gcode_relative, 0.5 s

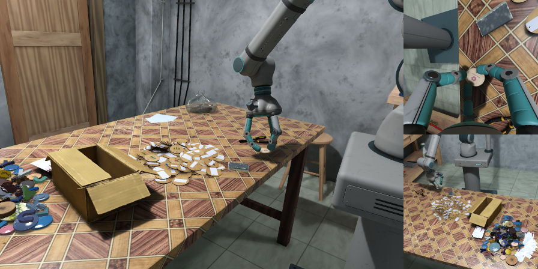R 402 -187 48, -27 20 -94, 76 -55 -34, 34, tips 0 -20 174, 30 8 178, -28 7 177. Camera 136 779 412, 46 -83 -33, -86 -50 7

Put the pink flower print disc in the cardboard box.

G91 G1 X2.9 Y-2.4 Z12.6 A0.0 B0.0 C0.0 S18.0
M100 (thumb) 0.0 2.2 -1.1
M100 (index) -1.9 -0.9 -1.9
M100 (middle) 2.3 -1.9 -1.5
